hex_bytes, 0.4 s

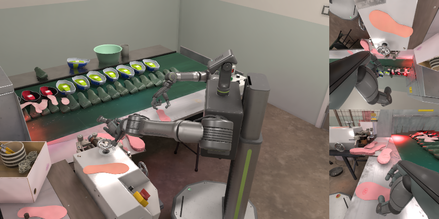R 6 1068 1815, 18 83 -52, -94 -1 -34, 33, tips 18 20 133, 19 91 134, 7 52 88, -12 48 78, -25 47 71. L -262 737 1110, -84 -6 54, -22 -87 -44, 37, tips 18 -18 137, 18 -93 138, 7 -52 88, -12 -48 78, -26 -46 71. Camera 1113, 1 51 86, 100 -2 0

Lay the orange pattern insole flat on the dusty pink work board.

8067FE7FC800800800B4C8008008008008008008008008008008008008008008008017FB805800800800ADE800800800800800800800800800800800800800800800
